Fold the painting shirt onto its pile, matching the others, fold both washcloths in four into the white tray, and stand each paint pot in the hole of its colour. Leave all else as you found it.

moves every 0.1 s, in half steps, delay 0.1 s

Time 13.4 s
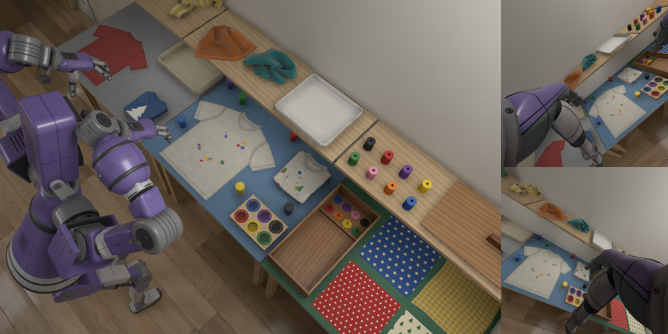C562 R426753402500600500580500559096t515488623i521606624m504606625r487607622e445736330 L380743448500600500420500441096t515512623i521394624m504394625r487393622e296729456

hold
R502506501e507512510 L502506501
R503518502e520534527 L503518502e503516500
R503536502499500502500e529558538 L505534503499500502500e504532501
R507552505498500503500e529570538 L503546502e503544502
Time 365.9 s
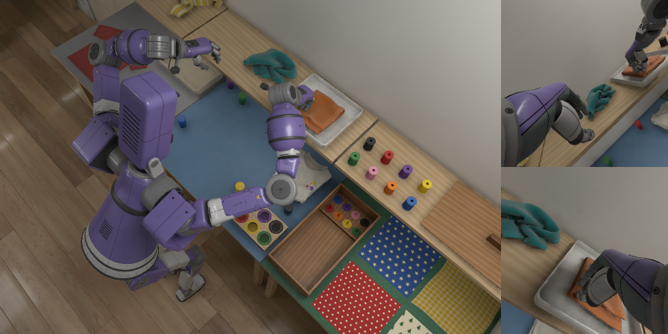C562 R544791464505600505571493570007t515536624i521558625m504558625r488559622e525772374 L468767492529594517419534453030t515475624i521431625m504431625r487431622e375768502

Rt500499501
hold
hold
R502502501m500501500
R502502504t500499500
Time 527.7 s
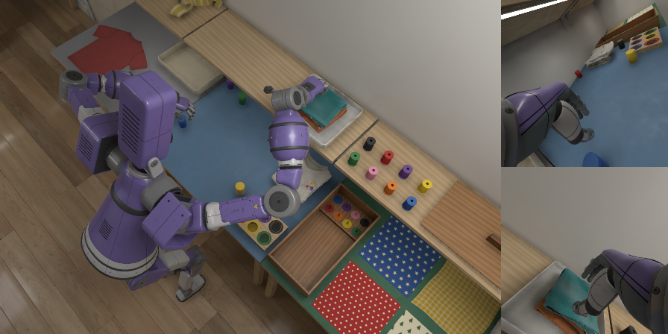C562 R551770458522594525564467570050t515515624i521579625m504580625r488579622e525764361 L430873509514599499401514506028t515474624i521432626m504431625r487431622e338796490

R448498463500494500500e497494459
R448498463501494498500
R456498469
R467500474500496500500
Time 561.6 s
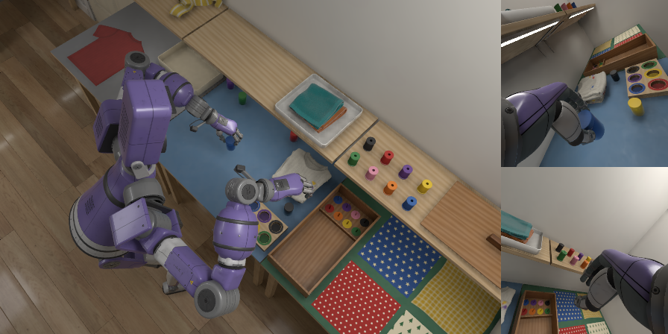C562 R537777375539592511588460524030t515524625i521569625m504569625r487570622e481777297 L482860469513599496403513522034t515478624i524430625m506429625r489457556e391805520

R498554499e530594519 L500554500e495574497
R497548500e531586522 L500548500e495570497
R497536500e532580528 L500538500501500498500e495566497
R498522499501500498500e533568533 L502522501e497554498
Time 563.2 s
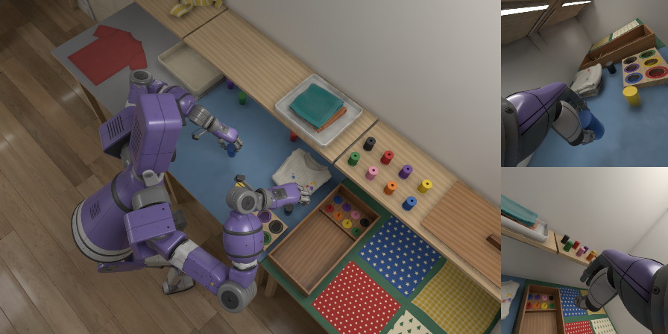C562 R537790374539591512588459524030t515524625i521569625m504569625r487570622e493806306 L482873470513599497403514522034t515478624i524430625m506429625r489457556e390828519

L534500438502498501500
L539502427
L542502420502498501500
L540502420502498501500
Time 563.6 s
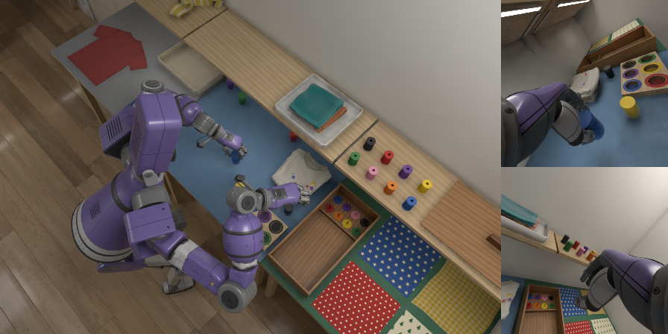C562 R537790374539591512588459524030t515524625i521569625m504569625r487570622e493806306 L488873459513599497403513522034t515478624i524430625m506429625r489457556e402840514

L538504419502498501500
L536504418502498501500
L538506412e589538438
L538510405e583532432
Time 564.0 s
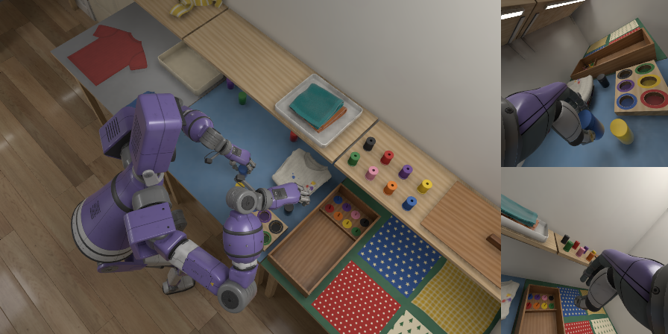C562 R537790374539591512588459524030t515524625i521569625m504569625r487570622e493806306 L496874442512599499403512520034t515478624i524430625m506429625r489457556e421853503

L538516399e577532422
L534520404e563528422
L527528421e544526435
L519534442e524522453
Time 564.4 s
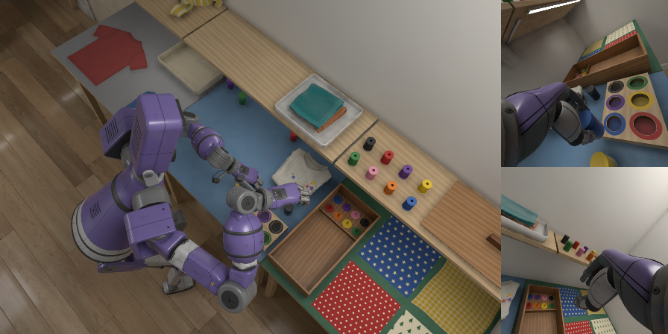C562 R537790374539591512588459524030t515524625i521569625m504569625r487570622e493806306 L503877423511599499403511520034t515478624i524430625m506429625r489457556e436859488

L509542474e498518479
L501544491
L500530500
hold
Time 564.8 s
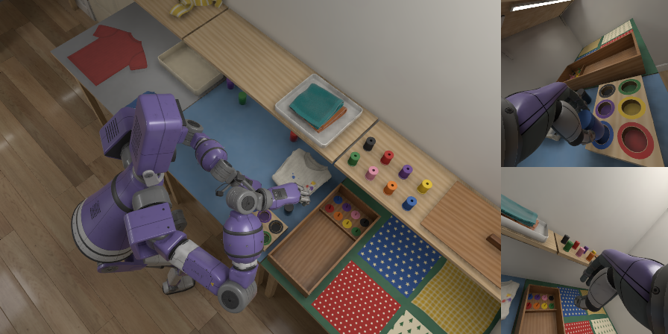C562 R537790374539591512588459524030t515524625i521569625m504569625r487570622e493806306 L506885415512599499403511520034t515478624i524430625m506429625r489457556e438863482

L500500500
hold
hold
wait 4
L500504500
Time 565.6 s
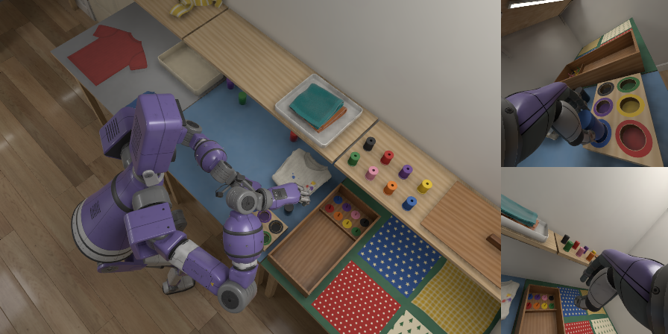C562 R537790374539591512588459524030t515524625i521569625m504569625r487570622e493806306 L506887415512599499403512520034t515478624i524430625m506429625r489457556e437863482

L499508502
L499512502
L500514500
L500516500
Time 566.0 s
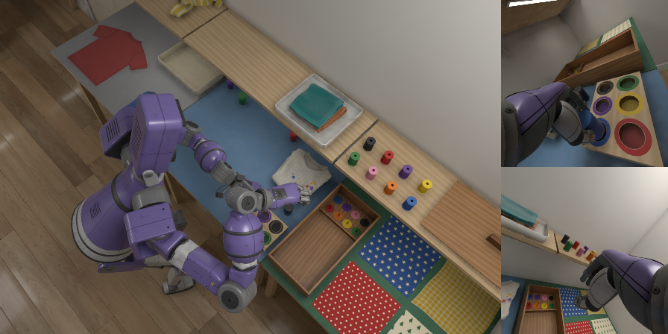C562 R537790374539591512588459524030t515524625i521569625m504569625r487570622e493806306 L506888415512599499403512520034t515478624i524430625m506429625r489457556e436864482

L500516500
L500514500
L500514500
L500514500
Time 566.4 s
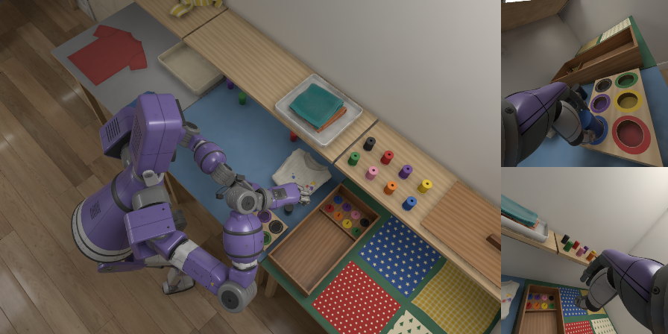C562 R537790374539591512588459524030t515524625i521569625m504569625r487570622e493806306 L506892415512599499403512520034t515478624i524430625m506429625r489457556e435865481

L500512500
hold
hold
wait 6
Lt500493499i499503500m500503500
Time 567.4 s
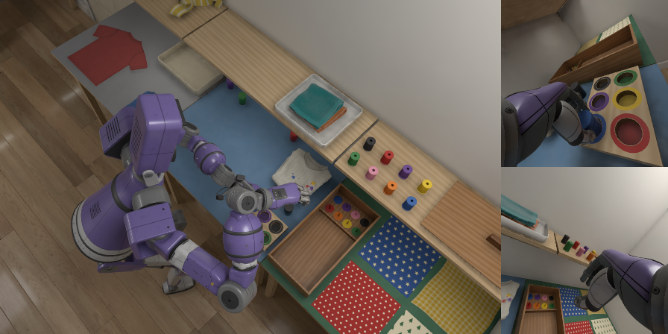C562 R537790374539591512588459524030t515524625i521569625m504569625r487570622e493806306 L506893415512599499403512520034t515478624i524430625m506429625r489457556e434865481

Lt500499500i500501500m500501500
Lt500501500i500499500m500499500
Lt500502500i500499500m500498500
Lt500502500i500498500m500498500
Lt500502500i500497500m500497500
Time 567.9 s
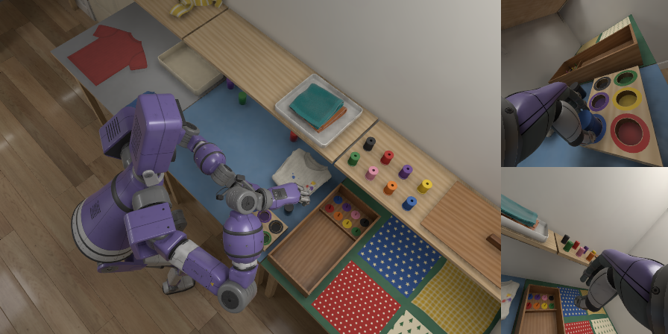C562 R537790374539591512588459524030t515524625i521569625m504569625r487570622e493806306 L506893415512599499403512520038t515480625i524428626m506427626r489457556e434865481

Lt500507500i500492500m500493500r500501503
Lt500506500r501502506
Lr501503507
Lr500502506
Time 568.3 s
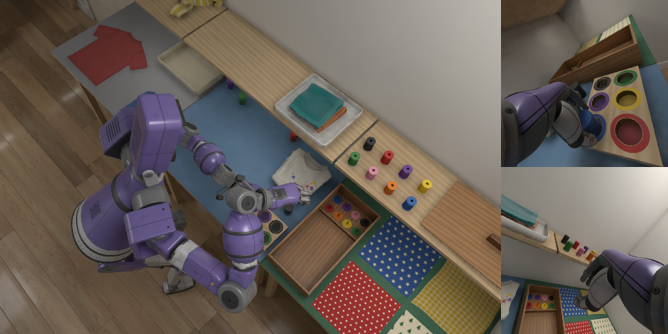C562 R537790374539591512588459524030t515524625i521569625m504569625r487570622e493806306 L506893415512599499403512520051t515486625i524421626m506421626r490458560e434865481

Lr500501504
hold
L500498500
L500490500r500500501
L500478500
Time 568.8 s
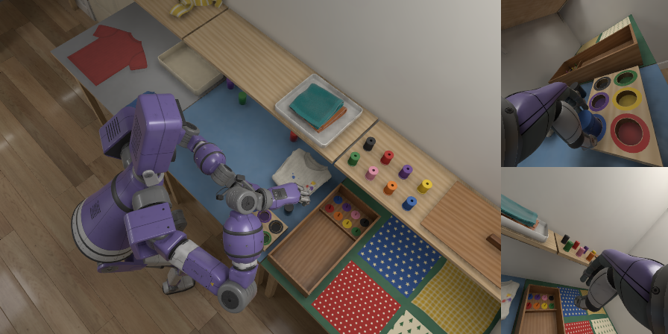C562 R537790374539591512588459524030t515524625i521569625m504569625r487570622e493806306 L506893415512599499403512520052t515487625i524420626m506420626r490460565e434865481

L500470500
L500464500
L500458500
L500464500e519484504
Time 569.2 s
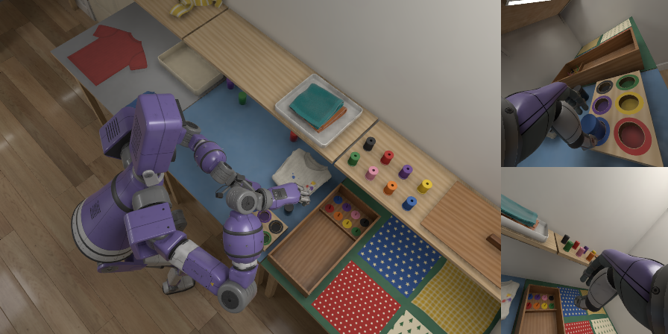C562 R537790374539591512588459524030t515524625i521569625m504569625r487570622e493806306 L506887415512599499403512520052t515487625i524420626m506420626r490460566e437863481

L500480500
hold
hold
hold
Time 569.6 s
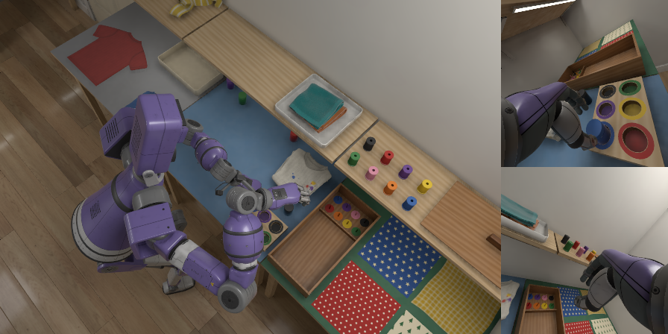C562 R537790374539591512588459524030t515524625i521569625m504569625r487570622e493806306 L506883415512599499403512520052t515487625i524420626m506420626r490460566e439862482

Rt500499500i500501500
Rt500492501i501509502m500505501r500496498
Rt500480502i501519502m500517502r501481487
Rt500473500i502530499m501527501r502471468
Rt500473498i502527497m502528500r502477455
Rt500481497m502522498r502488461
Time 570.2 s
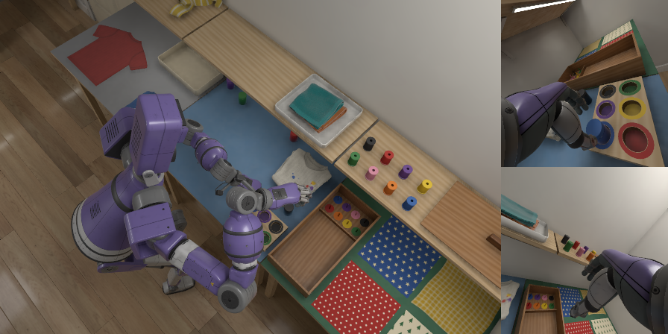C562 R537790374539591512588459524074t515503626i522594627m505590627r489545600e493806306 L506883415512599499403512520052t515487625i524420626m506420626r490460566e439862482

Rr501498479
Rr501499492
Ri500501500r500501495
Rt500499500
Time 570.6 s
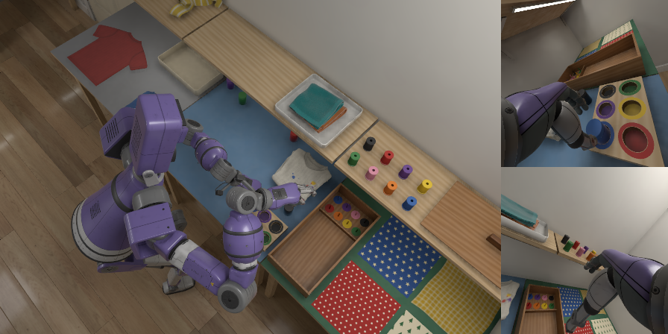C562 R537790374539591512588459524096t515489623i523605624m506606625r490539570e493806306 L506883415512599499403512520052t515487625i524420626m506420626r490460566e439862482

hold
R500502500t500506501i500498501m500498500
R505516503499494502500t500512501i500493501m500492500 L499496509500498500500
R513532506498486503500t500514501i500488501m500488500 L498490523500494500500
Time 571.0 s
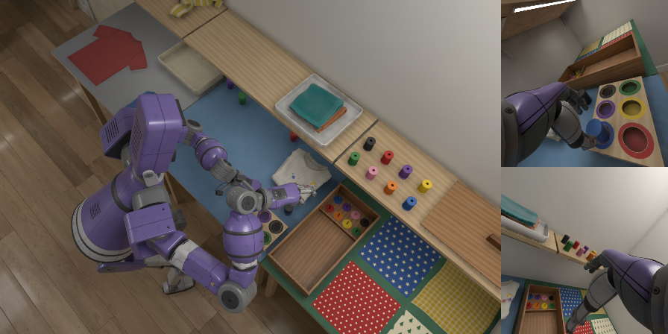C562 R537790374539591512588459525096t515490623i523604625m506605625r490540567e493806306 L506883415512599499403512520052t515487625i524420626m506420626r490460566e439862482

R519550511497476505500t500511501i500488500m500488500 L497484539500490497500
R524564515495468507500i500490500m500488500 L496478551500486497500
R524572517495464507500t500502499i500489500m500488500 L495478558500486497500
R524572517495464507500t500501498i500489500m500488500 L496478561500486497500
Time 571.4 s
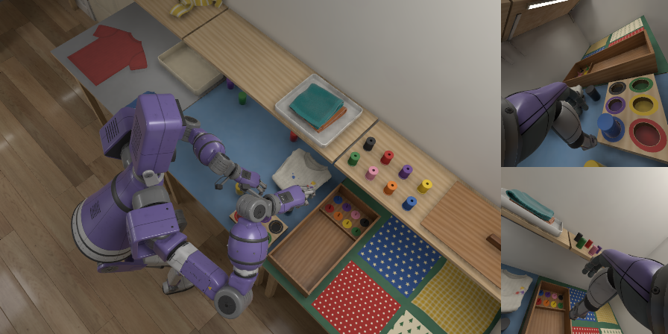C562 R540801377533593516583463541070t515504626i523590626m506590625r490540566e490811303 L505879424513599499402513513052t515487625i524420626m506420626r490460566e436861486

R524568517495466507500t500506499i500496500m500495500 L492482563500486497500
R523564516495466507500t500509500i500497500m500496500 L489484563499484494500
R520562517495464507500t500503500i500498500m500497500r500500499 L488488568499484494500e460482543
R518560516495464507500i500499500m500498500 L487492570500486497500
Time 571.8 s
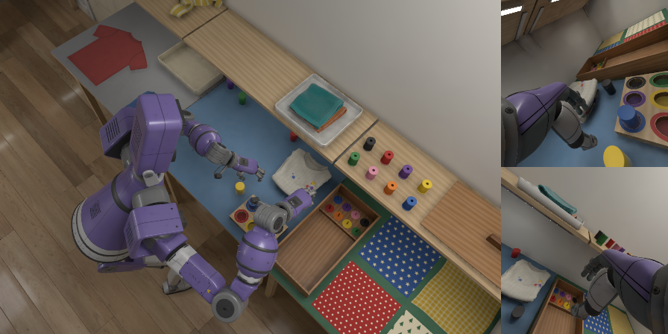C562 R545815381524595519572469562056t515510625i523582626m506581625r490540566e487817300 L504876437516599500401516502052t515487625i524420626m506420626r490460566e430859493

R517556514495468507500t500503500i500499500 L487494574501484498500
R514554515495472504500t500506499i500498499m500498499 L484498574501482498500
R511550515494474501500t500501500i501500500m500501500 L480500577501482498500
R508548516494476501500t500501500m500501500 L478502583500480497500
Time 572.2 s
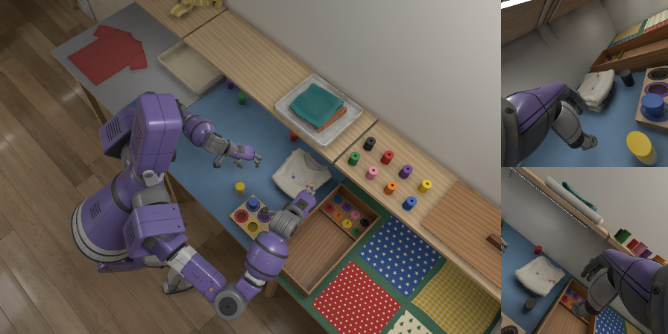C562 R548827384516597521557474578050t515514624i523579625m506579625r490540566e488822302 L501875452518598502402518491052t515487625i524420626m506420626r490460566e421855501

R507546517496476502500i500501500 L475502587500480497500
R504544518496476502500 L473500589501480498500
R504544518496474502500e510512520 L471500592501480498500e433454538
R503542520494476501500 L470500594502480497500e433448536
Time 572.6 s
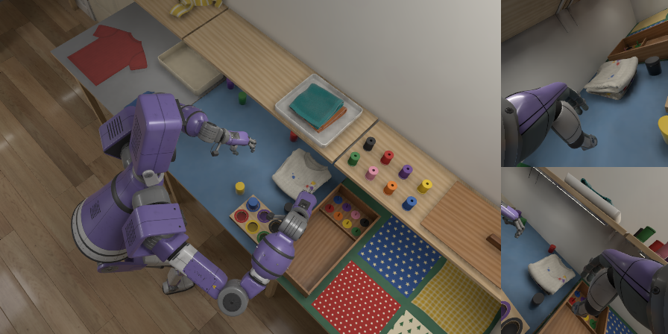C562 R549836387511597520543477587052t515513625i524580625m506580625r490540566e490826306 L496875470519598505405520477052t515487625i524420626m506420626r490460566e408850508

R500538520494476501500 L468500593502480497500e434446531
R499540519494476501500 L467500594501480498500e437442526
R500538520496476502500 L469500596501480498500
R499538522496476502500 L470500597501480498500
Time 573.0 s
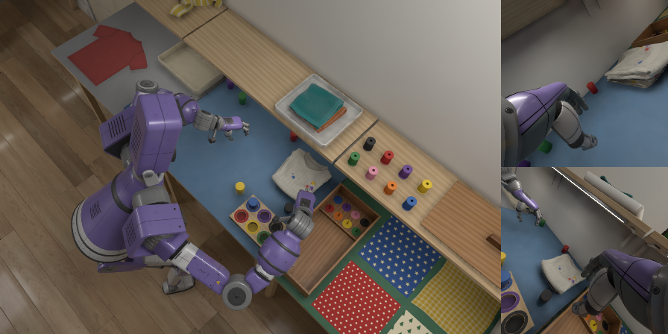C562 R549844391507598518527481594052t515513625i523580625m506580625r490540566e492829311 L489875489520598508409522464052t515487625i524420626m506420626r490460566e394839515

R498538520494476501500 L470500597501480498500
R498540520494476501500 L470500597501480498500
R496540519496476502500 L473500593501482498500
R496540519496476502500 L475500593501482498500
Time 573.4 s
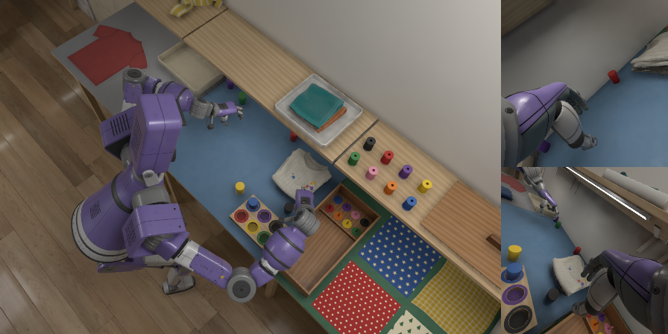C562 R548853396502599516509484598052t515513625i523580625m506580625r490540566e496832319 L483875511520597512416523451052t515487625i524420626m506420626r490460566e382822519

R498544520494478501500 L479500595502480497500
R498544520494480501500 L482504595501480498500
R496542519497482500500 L484506592501482498500
R495544521497482500500 L484508594501482498500
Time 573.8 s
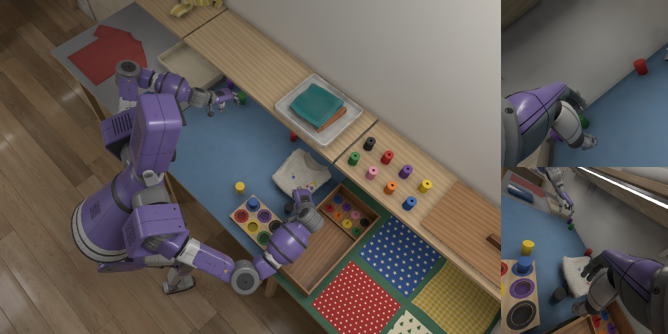C562 R548861399500599513496487599052t515513625i523580625m506580625r490540566e497834324 L479875529519597515423524441052t515487625i524420626m506420626r490460566e379815519

R495544521497482498500 L487512591500482500500
R495544521497482498500 L488516592500482500500
R493544520497482500500 L490518593501482498500
R490544520497482500500 L490520593503480500500
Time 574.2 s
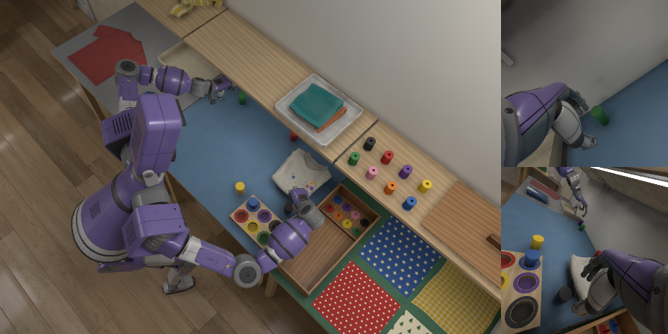C562 R547870403499599511483489598052t515513625i523580625m506580625r490540566e498837330 L477878548518597517431525432052t515487625i524420626m506420626r490460566e379814519

R492542521498482499500 L491520592503482500500
R492544521498482499500 L492522590503482500500
R492538519497486500500 L494518577501484498500e523532499
R492530514497488500500 L497514559500488500500
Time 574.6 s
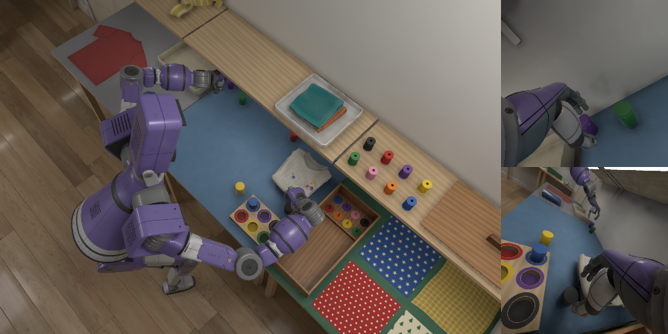C562 R545880408497600509469491595052t515513625i523580625m506580625r490540566e499840338 L475883568515597520441525423052t515487625i524420626m506420626r490460566e383823519

R497516508 L498506533
L498504513
L499500502501498498500
hold
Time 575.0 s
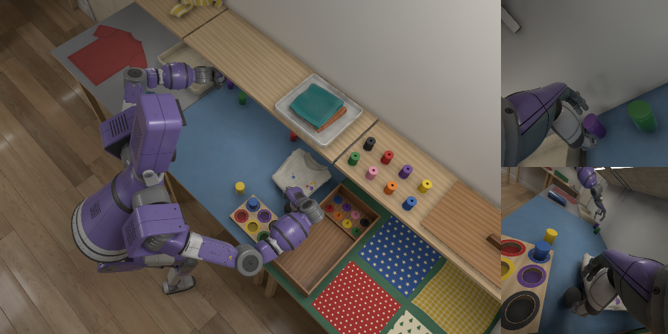C562 R544882409497600508467491594052t515513625i523580625m506580625r490540566e499841340 L475884573515597521443525422052t515487625i524420626m506420626r490460566e384825519

L501500498
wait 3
R501500498
hold
hold
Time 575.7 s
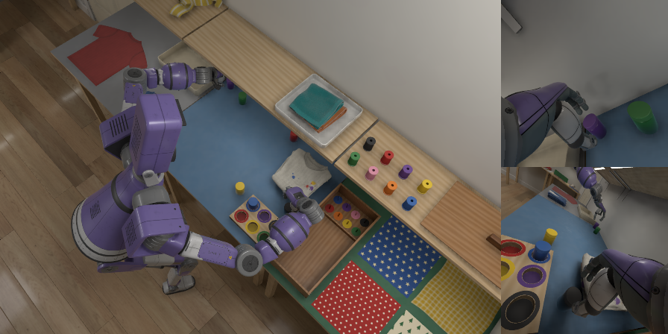C562 R544882409497600508467491594052t515513625i523580625m506580625r490540566e499841340 L475884573515597521444526421052t515487625i524420626m506420626r490460566e384825519

R500500500
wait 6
R502506501498492499500 L507502517502504501500
R500512503500484500500 L513506536502508501500
R499518504500482500500 L517512542500506500500
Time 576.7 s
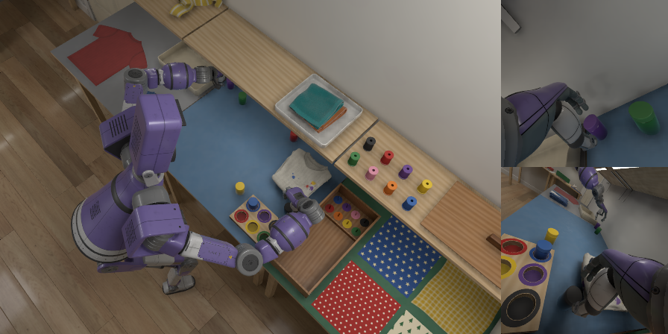C562 R544883409497600508463492593052t515513625i523580625m506580625r490540566e499841340 L475884575515597521443526422052t515487625i524420626m506420626r490460566e385826519

R498522503500486500500 L514516532
R497528500500490500500 L507520517
R500530500 L503526507
R501532498 L499532502
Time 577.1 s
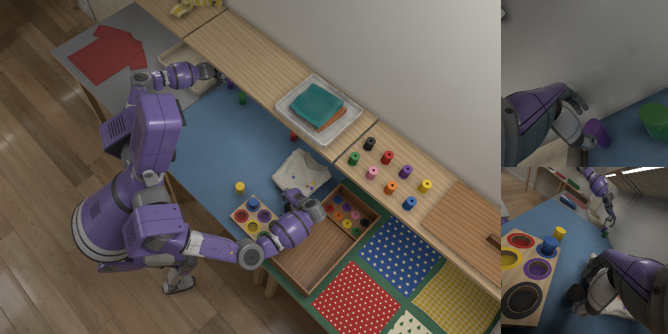C562 R544888409496600508455491589052t515513625i523580625m506580625r490540566e500841345 L478887581516597521441526423052t515487625i524420626m506420626r490460566e390831518

R500528500 L500532500
R500526500 L500528500
R500520500 L500522500
R500514500 L500514500
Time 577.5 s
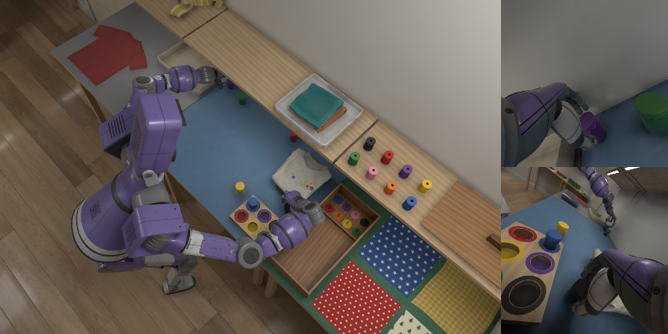C562 R544894409496600508455491589052t515513625i523580625m506580625r490540566e499843346 L478894581516597521441526423052t515487625i524420626m506420626r490460566e392834517

R500506500 L500508500
hold
R500502500
hold
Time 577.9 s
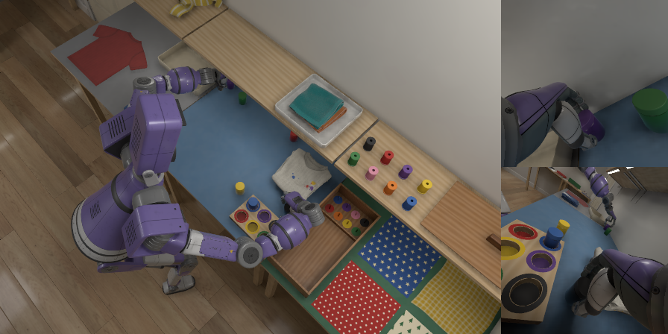C562 R544895409496600508455491589052t515513625i523580625m506580625r490540566e499843347 L478895581516597521441526423052t515487625i524420626m506420626r490460566e392835517

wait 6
Rt500502500i500498500m500498500 Lt500498500i500503500m500503500
Rt500505500i500495500m500495500 Lt500495500i500505500m500506500
Rt500505500 Li500505500
Rt500505500i500495500m500495500 Lt500495500i500506500m500506500
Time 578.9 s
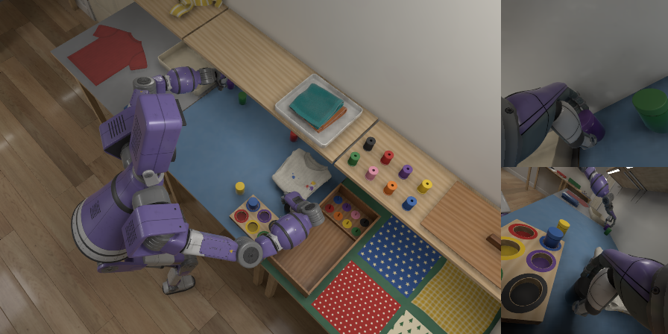C562 R544895409496600508455491589046t515516625i523577625m506577625r490540566e499843347 L478895581516597521441526423046t515485625i524423626m506424626r490460566e392835517

Rt500504500i500496500m500495500 Lt500495500i500506500m500506500
Rt500504500i500496500m500495500 Li500506500m500506500
Rt500504500i500496500m500495500 Lt500499500i500506500m500506500
Rt500505500i500496500m500495500 Lt500496499i499502499m500502499
